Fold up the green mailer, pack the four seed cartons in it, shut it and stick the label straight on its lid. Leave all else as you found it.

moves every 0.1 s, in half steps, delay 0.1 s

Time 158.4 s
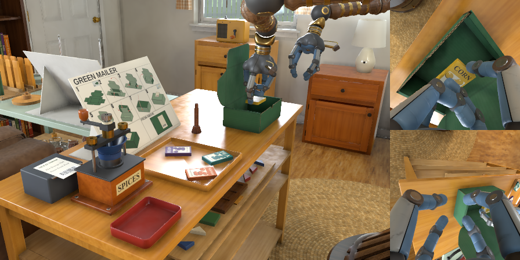C521 R615591651468587461414457473050t500465679i535500679m500535679r466500678e740516694 L561610613492600506448501414081t500543677i475500613m501443681r514500653e548509511

L498576505
L499574503
L500552500
L499528498
L499514498e503504507
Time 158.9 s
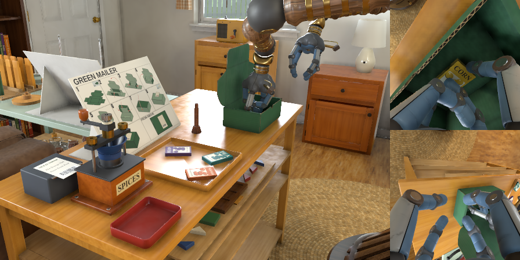C521 R615591651468587461414457473050t500465679i535500679m500535679r466500678e740516694 L561626615492599506448501414081t500543677i475500613m501443681r514500653e550519513

L501512497
hold
hold
L501502497
hold
Lt500509500m500497500
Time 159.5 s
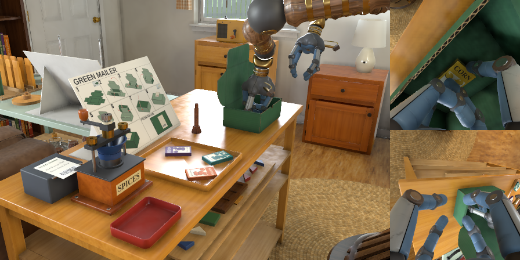C521 R615591651468587461414457473050t500465679i535500679m500535679r466500678e740516694 L561627615492599507448502414081t500543677i475500613m500443681r514500653e550519514

Lm500494500
Lm500493500
Lt500510500m500495500
hold
Lm500501500
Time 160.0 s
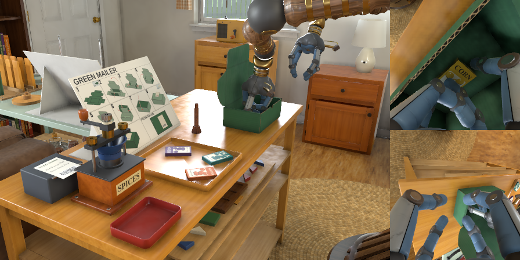C521 R615591651468587461414457473050t500465679i535500679m500535679r466500678e740516694 L561627615492599507448502414101t500557677i475500613m500437681r514500653e550519514

Lm500502500
Lm500503500
Lt500500501
Lm500503500
Lm500503500
Lm500502500
hold
L501498497
L501486497m500499500
L501468497t500501500m500498499
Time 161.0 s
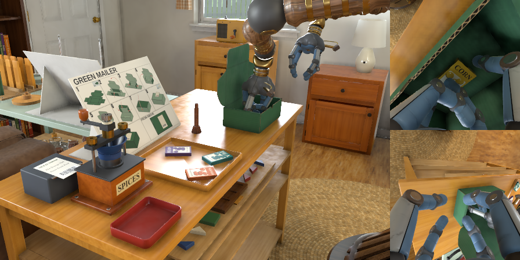C521 R615591651468587461414457473050t500465679i535500679m500535679r466500678e740516694 L561627614492599507448501414098t500559678i475500613m500441681r514500653e550518514

L503442492t500502500
L505420487m500498498e489452490
L505410482t500502500m500498499e487440486
L498414472
L481440447t500501501
